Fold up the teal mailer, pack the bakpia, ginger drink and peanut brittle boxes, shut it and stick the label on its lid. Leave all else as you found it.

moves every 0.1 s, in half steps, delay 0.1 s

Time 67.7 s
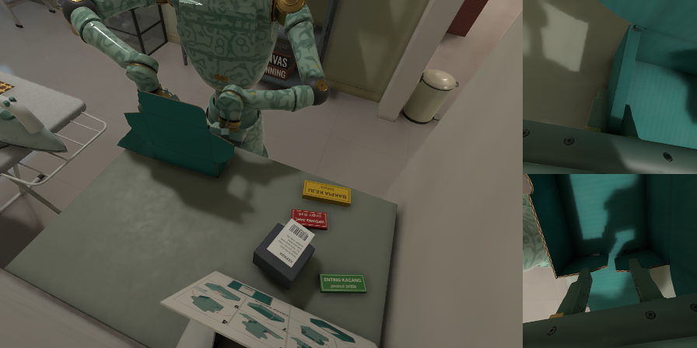C552 R429670424508600498478499402051e371600470 L479685402488591461405501531009e554641447

L499552497
hold
hold
hold
L501552498488500505503
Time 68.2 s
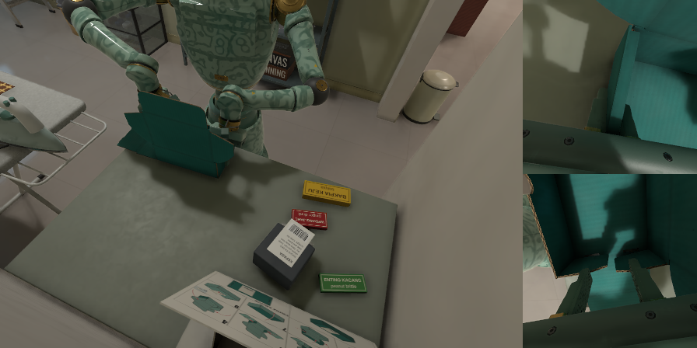C552 R429670424508600498478499402051e371600470 L479685402488591460405501531009e554641447

L500552500491500504500
hold
L502550501492500503500
L502550501493500501500
L502548501493500501500
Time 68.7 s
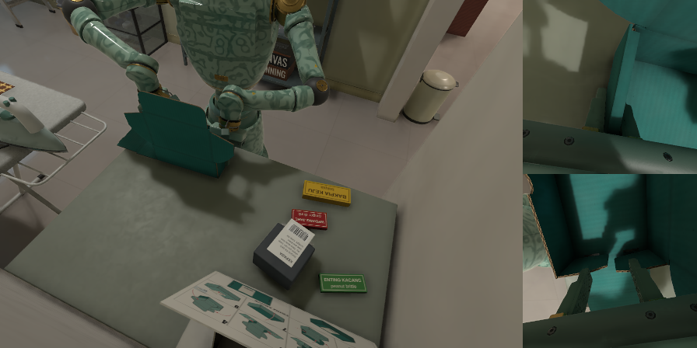C552 R429670424508600498478499402051e371600470 L479686403488592462405501531012e554640447

L503548499492500503500
L503546499492500503500
hold
L501546498
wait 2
R496482503504512497497 L502530501493502501495
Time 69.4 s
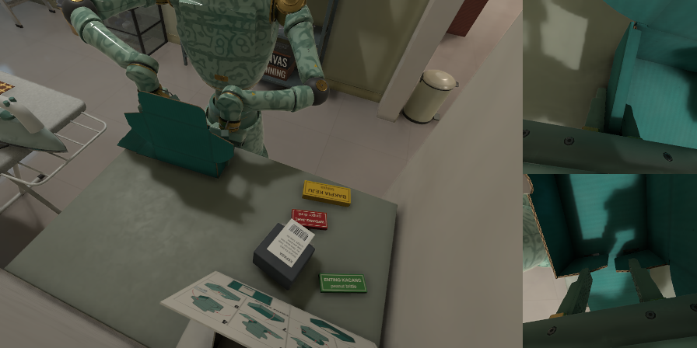C552 R429670424507600498478499402051e371600470 L479686403488593464405500531012e554640447

R494452508505524494490 L504516502496502500500
R494448512504540488500 L502514501
R493468519506554485493 L504510500
R492486520508560484500 L520492492
R493494519509562482492 L538472483496502500500
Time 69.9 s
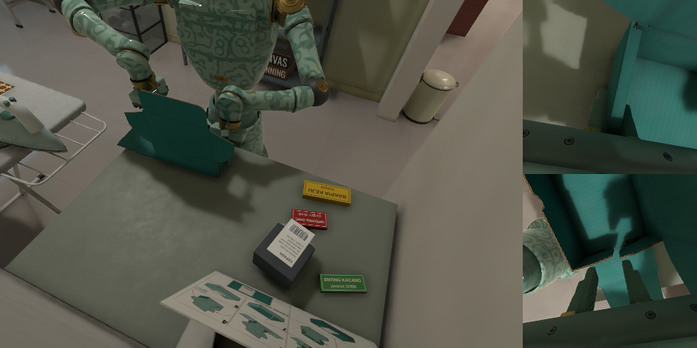C552 R427661427516599498447507416034e364594476 L480686403489593464405501532009e556640447

R493496519509562482500 L551462475
R489498517509560482493 L558468474497504501500
R487502511509560482500 L564474472
R486506506509560482493 L565476470
R481508502510560480500 L565476470500502500500
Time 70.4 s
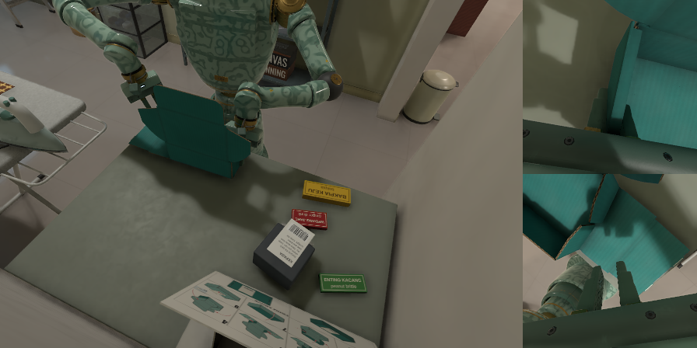C552 R424660431529595493412524459012e355594484 L496677396488592463406501534009e568633450

R479510498511558479496 L565476470
R475514492512558477500e476508528 L563476469
R473520486514558478494 L560476470500502500500
R474534484514554478500 L538484483
R478550486510546480500 L513496496
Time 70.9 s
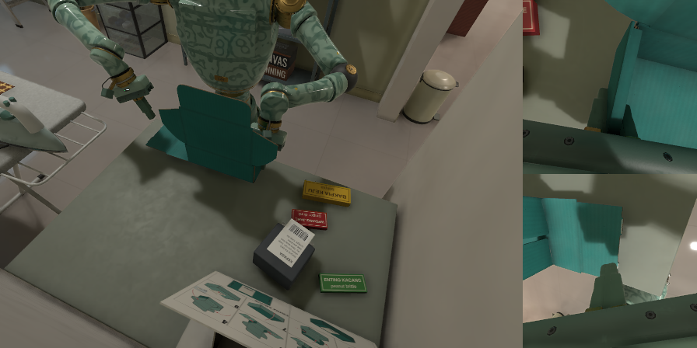C552 R418664429541590484411543514000e349598491 L512671388488592463407502536009e576628453

R488564492505528489500 L500500500
R500572496503512495500
R513568496
R522558493
R535534489
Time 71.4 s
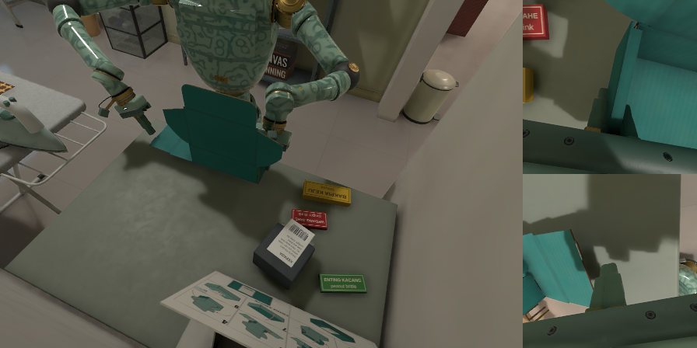C552 R417681426545587480419549532000e351607489 L513671388488592463407502536009e576628453

R540512487 L499504502
R527502491 L502518501
R511498497 L502532501
R516482495 L499538502
R530464491 L499538502
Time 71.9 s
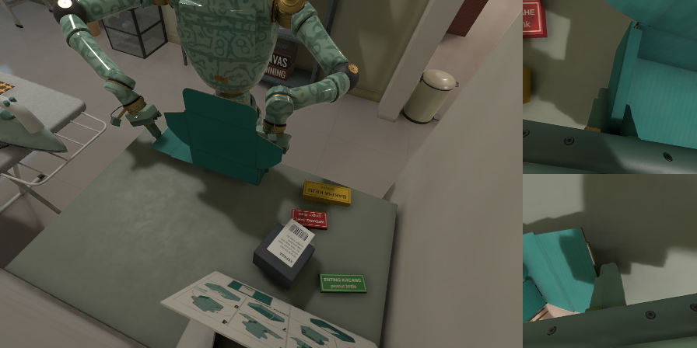C552 R424684424545587480419549532000e355608484 L513675388488592463407502536009e576630454

R540448487e518466478 L496538503
R544438484501498498510 L492538503
R547436484502498496507 L494538504
R550440481500498496518 L495534504
R557446477501498494500 L498524504
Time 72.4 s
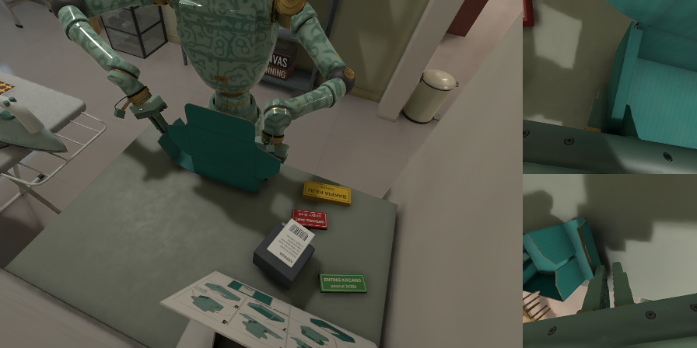C552 R434669420546587481419550531004e360599478 L513685387487592463406501535009e575634455

R562458476501498494540
R565474475503498495524
R564486477502498496516
R556502479 L499514502495500502500
R548514482501500498509
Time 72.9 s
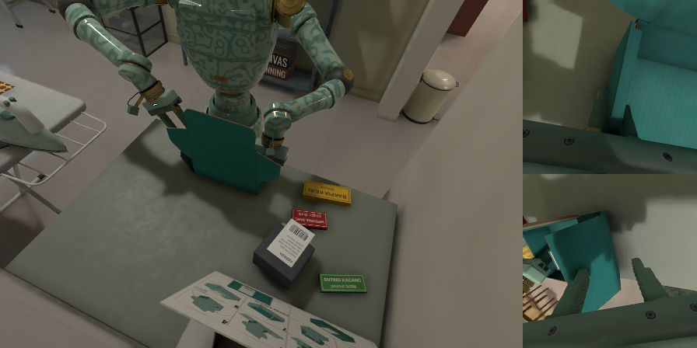C552 R451661414550585483421553530060e372598470 L513686387488593465407501535009e574634454

R544520484500500500500
R544522484
R540526484503500508500
R534530486507500517500e566492473
R525528490509500527500
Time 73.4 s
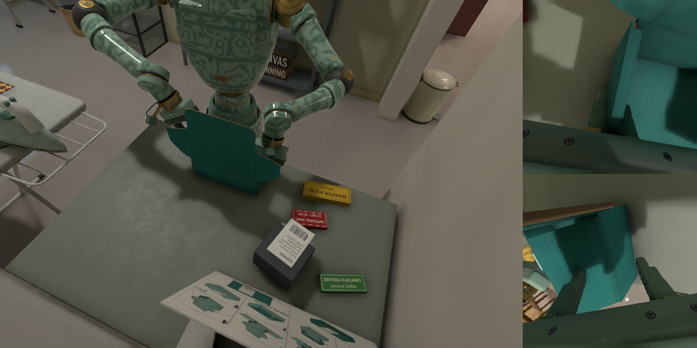C552 R462667410547587485419550531069e385600463 L513686387488593465406501535009e574634455

R519522494510500532500
R513522497513500536500 L498514504
R507526499515500537497
R502530501512500538500
R497534501508500538491
